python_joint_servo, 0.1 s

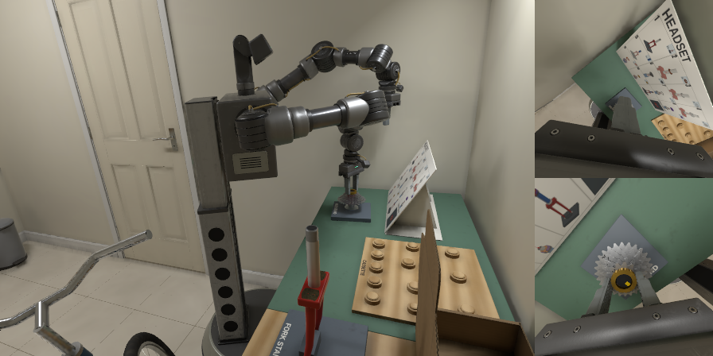R joints 95 -7 -110 93 -70 4 63, 451 33 872, 0 0 -100, -81 -59 0, 41. L joints 124 2 -131 62 -71 48 -17, 631 140 1123, 0 0 -100, 30 -95 0, 0. Torso joints 729. Base. Camera 79 -1183 1390, 2 94 -33, 100 -5 -8
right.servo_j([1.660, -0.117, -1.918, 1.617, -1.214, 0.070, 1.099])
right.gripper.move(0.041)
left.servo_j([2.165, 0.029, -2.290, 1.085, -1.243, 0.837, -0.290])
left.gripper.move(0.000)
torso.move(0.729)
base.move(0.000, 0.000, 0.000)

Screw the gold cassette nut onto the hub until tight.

right.servo_j([1.649, -0.111, -1.909, 1.620, -1.219, 0.056, 1.622])
right.gripper.move(0.030)
left.servo_j([2.162, 0.033, -2.286, 1.091, -1.241, 0.829, -0.284])
torso.move(0.732)
